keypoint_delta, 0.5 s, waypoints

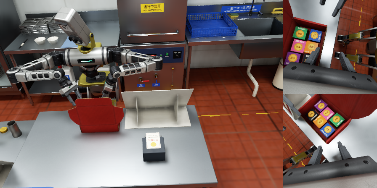R -459 935 1153, 44 86 -28, -52 -1 -85, 50. L -295 926 1189, -50 87 0, -1 0 100, 63. Base. Camera 1867, -3 61 79, 100 5 0

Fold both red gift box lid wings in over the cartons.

R544513498477495418424495477 L500500500500500499500500500 B500500500
